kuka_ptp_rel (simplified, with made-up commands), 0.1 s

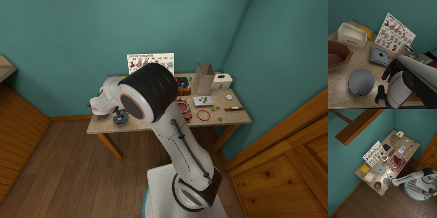R joints -40 26 107 -66 55 94, 580 280 99, 0 0 -100, 85 -53 0, 8, tips 25 45 155, 25 88 156, 9 62 105, -14 58 93, -31 55 85. Torso joints 474. Base. Camera 16 139 785, 62 -15 -77, -24 -97 0

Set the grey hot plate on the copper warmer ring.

PTP_REL {A1 -0.36, A2 -0.91, A3 0.94, A4 -0.14, A5 -2.85, A6 -1.64}
GRIP(8.2)
